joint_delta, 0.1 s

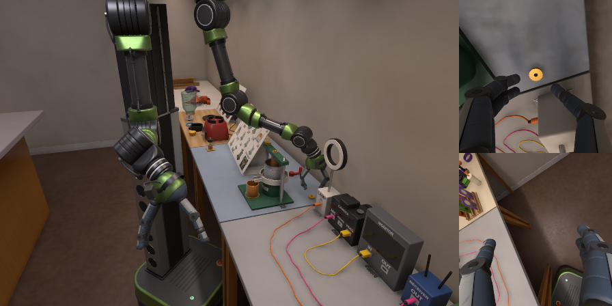R joints 46 -4 116 40 -69 101, 461 -519 292, 36 -36 -86, -89 -42 -19, 126, tips 0 -75 146, 12 74 147, -12 74 147. L joints 2 11 68 -12 -39 -153, 589 239 67, 3 -9 -100, 94 34 0, 49, tips 0 34 146, 12 -33 146, -12 -32 147. Torso joints 816. Base. Camera 833 -878 745, -47 77 -43, 86 52 0

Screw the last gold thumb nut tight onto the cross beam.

L499508467491527511500t500500500i500500500m500499499 B500500500
